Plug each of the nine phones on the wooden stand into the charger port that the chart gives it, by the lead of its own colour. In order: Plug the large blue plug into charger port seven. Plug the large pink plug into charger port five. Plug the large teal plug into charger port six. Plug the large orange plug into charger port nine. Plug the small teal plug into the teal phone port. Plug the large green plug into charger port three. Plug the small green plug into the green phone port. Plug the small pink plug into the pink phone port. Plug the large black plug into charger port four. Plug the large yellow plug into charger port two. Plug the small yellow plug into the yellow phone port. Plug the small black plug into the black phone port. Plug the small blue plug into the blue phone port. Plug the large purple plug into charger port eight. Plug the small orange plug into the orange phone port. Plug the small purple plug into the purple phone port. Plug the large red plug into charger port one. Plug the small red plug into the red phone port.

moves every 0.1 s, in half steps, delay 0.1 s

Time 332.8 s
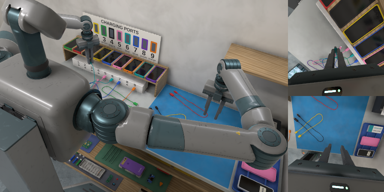C543 R590687424501600500589499454040e591624339 L429709549500600501587500550011e351626517

L625480412498556501500e607490518
L629492410499558498500e609498515
L629496410499558498500e618500510
L629498410499558498500e620506505
L627500411499558498500e626506499
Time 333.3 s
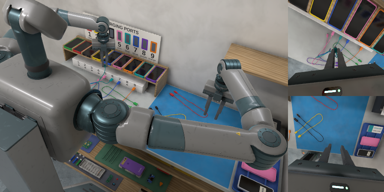C543 R590687424500600500589499454040e591624339 L456704530499600500599501510011e372623520

L627498411499556498500e631504492
L627500411499556498500e632504485
L627502420499554498500
L620506462499546498500
L607516509499534498500
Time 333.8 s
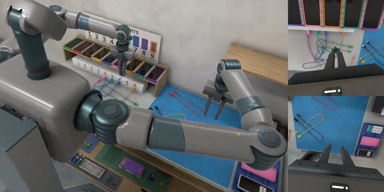C543 R590687424500600500589499454040e591625339 L487704510499600500593501464011e406625517

L581532550
L555544566501508497500
L530550557
L514546536
L504532516
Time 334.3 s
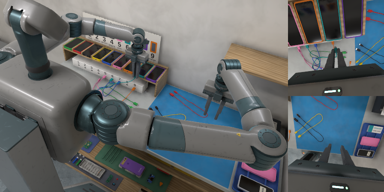C543 R590687424500600500589499454040e591625339 L502711519499600499588500453011e418631513

L499518507
Le505500497
hold
hold
hold
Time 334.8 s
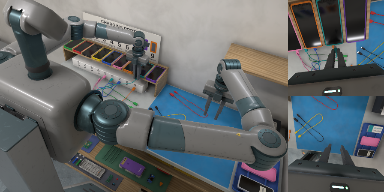C543 R590687424500600500589499454040e591625339 L503716521500600500588500453011e419633513

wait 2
L498496501
L498494505
L501494506502500499500
L502496508
L502496508
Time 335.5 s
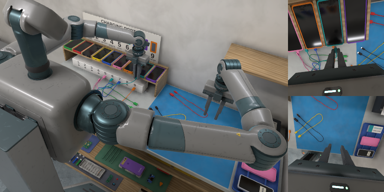C543 R590687424500600500589499454040e591625339 L503715522500600500588500453011e419633513

L502498508
L502498508
L503498510
L505496513
L505496518
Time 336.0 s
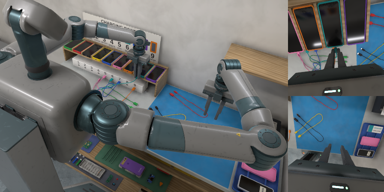C543 R590687424500600500589499454040e591625339 L504715523500600500588500453011e420633512

L506498520
L506498520
L507498517
hold
hold
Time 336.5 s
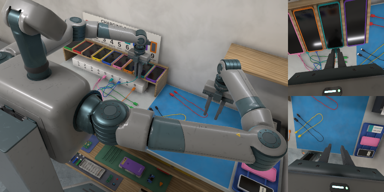C543 R590687423501600500589499454040e591625339 L504715525499600498588501453011e422634511

hold
L501498506
L496498502505500497512
hold
L497498499
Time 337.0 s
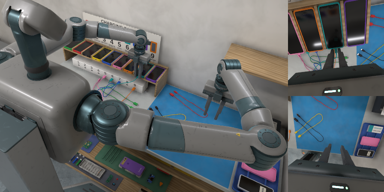C543 R590687424500600500589499454040e591625339 L505715525499600500588501453023e422634512

hold
hold
hold
hold
hold
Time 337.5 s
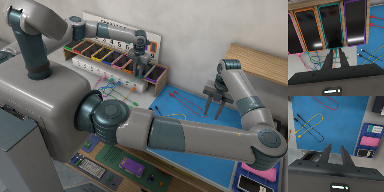C543 R590687424500600500589499454040e591625339 L505715525500600501588501453023e421633512

L495476494
L488454481
L474434450498506501500e474460511
L460436419498518501504e465458514
L464450415498548501500e472470510
L478472424498578501505e488486504
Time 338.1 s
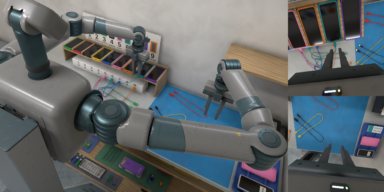C543 R590687424500600500589499454040e591625339 L501707518499600501587501450024e417627514

L493490443498598501500e502500499
L503498453498606501504e513504495
L505502461498606501500e515502494
L506504463498606501503
L506502463498606501500
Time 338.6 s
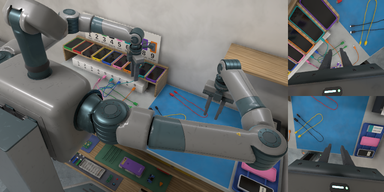C543 R590687424500600500589499454040e591625339 L500704505499600500536501407033e415625514

L505504461500606500503
L504520464499604498500
L505540466499598498500e517526493
L503570476500572500500
L501596484500544500500
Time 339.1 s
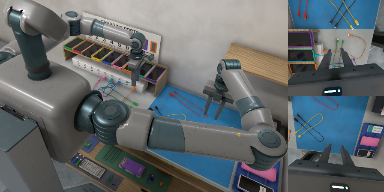C543 R590687424500600500589499454040e591625339 L501707498500600500459500409040e418628513

L496610493500520500500
L496610497
L496592497
L497570499e509540491
L497542499
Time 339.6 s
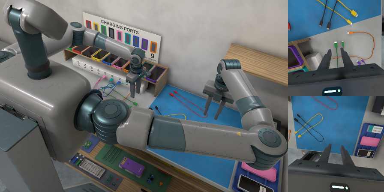C543 R590687424500600500589499454040e591624339 L502729496499600500442499418040e420642511

L497520499
hold
L497500499
hold
hold
hold
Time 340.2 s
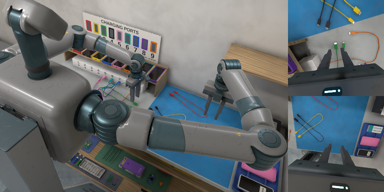C543 R590687424500600500589499454040e591625339 L502735496499600500442500418040e421644511

L499512498500502500491
L498528496500504500485
L500540496500506500500
L498542496
L499536498
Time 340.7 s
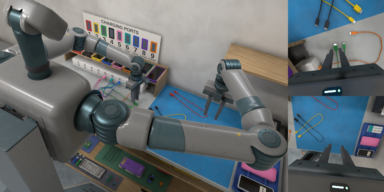C543 R590687424500600500589499454040e591625339 L502740496499600500440499420025e422647510

L497528499
L499518498
hold
L497500499
hold
